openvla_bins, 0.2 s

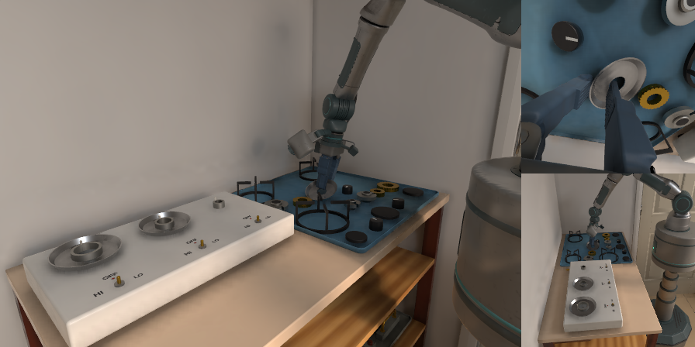R 198 35 1080, -13 94 33, -64 17 -75, 25. Base. Camera 387, -3 -96 -28

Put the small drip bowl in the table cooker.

119 120 114 128 128 128 1 128 128 128
